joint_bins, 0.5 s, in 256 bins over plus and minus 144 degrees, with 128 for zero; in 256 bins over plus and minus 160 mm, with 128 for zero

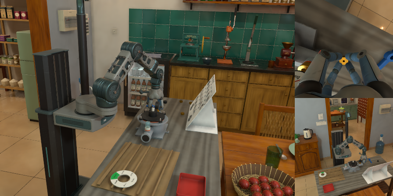R joints 21 -91 38 95 0 47 -3, 362 340 46, 0 1 -100, 29 96 1, 19, tips 0 -19 156, 19 0 157, 0 19 157, -19 0 157. Torso joints 581. Base. Camera 816 -1187 705, -30 89 -34, 94 33 3

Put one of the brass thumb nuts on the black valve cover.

128 128 127 128 128 129 128 7 128 128 128 128 128 128 128 128 128 128 128 128 128 128 128 128
